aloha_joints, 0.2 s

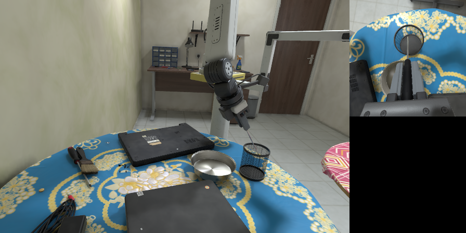R joints -34 46 102 36 57 36, 388 304 188, -52 25 -82, 46 89 -3, 12. Camera 924 524 401, -69 -64 -34, -69 72 4
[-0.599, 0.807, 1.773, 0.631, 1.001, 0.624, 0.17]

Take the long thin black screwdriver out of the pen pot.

[-0.566, 0.634, 1.847, 0.561, 1.027, 0.778, 0.00]
